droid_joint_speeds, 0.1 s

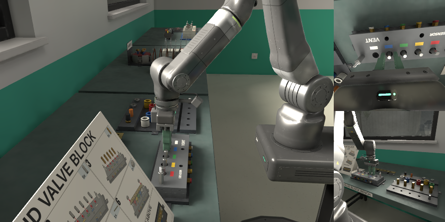R joints -27 37 96 0 47 28, 487 147 880, 0 0 -100, 1 100 0, 24. Torso joints 432. Base. Camera 413 902 1316, 9 -91 -40, -100 -9 -1

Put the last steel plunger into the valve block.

[-0.01, -0.12, -0.04, 0.00, 0.15, 0.01, 0.79, 0.001, 0.000, 0.000, 0.00]
